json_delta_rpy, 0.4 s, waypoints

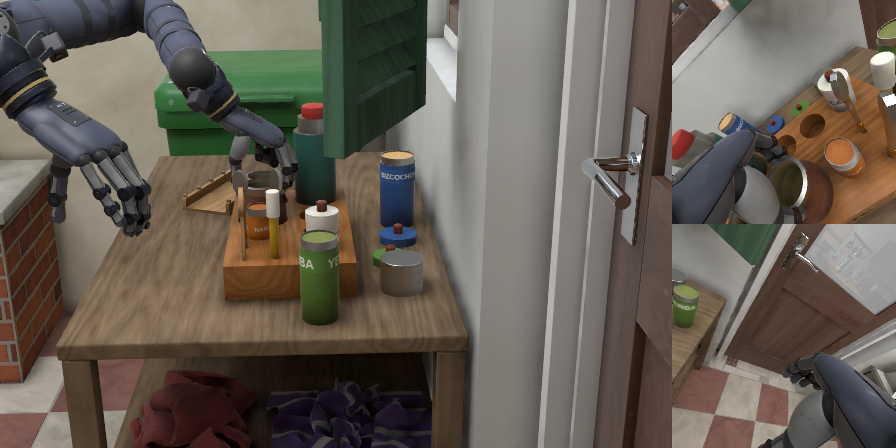R 500 -200 973, 0 0 -100, 100 -1 0, 87, tips 16 -4 124, 21 97 125, 4 98 125, -12 98 121, -28 98 106. L 502 309 843, 0 2 -100, -95 -30 -1, 50, tips 15 -10 125, 24 -74 125, 6 -75 125, -10 -42 56, -22 -41 51. Base. Camera 1026 -1064 1321, -26 90 -35, 96 28 -1

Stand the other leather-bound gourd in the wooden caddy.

{"right": {"position": {"x": 0.0, "y": -0.2, "z": -0.1}, "rotation": {"roll": 0.1, "pitch": 0.0, "yaw": 0.1}, "thumb": {"thumb_x": -0.2, "thumb_y": -0.3, "thumb_z": 0.1}, "middle": {"middle_x": 0.1, "middle_y": 1.0, "middle_z": -0.1}, "ring": {"ring_x": 0.0, "ring_y": 0.2, "ring_z": 0.0}, "little": {"little_x": 0.0, "little_y": 0.6, "little_z": -0.4}}, "left": {"position": {"x": 0.5, "y": -0.8, "z": -9.1}, "grip": 0.36, "thumb": {"thumb_x": 1.7, "thumb_y": -23.1, "thumb_z": -3.0}, "index": {"index_x": -1.6, "index_y": 12.9, "index_z": -2.7}, "middle": {"middle_x": -0.5, "middle_y": 9.7, "middle_z": -2.3}, "ring": {"ring_x": -0.1, "ring_y": 0.5, "ring_z": 0.5}, "little": {"little_x": 0.7, "little_y": 0.8, "little_z": 0.6}}}
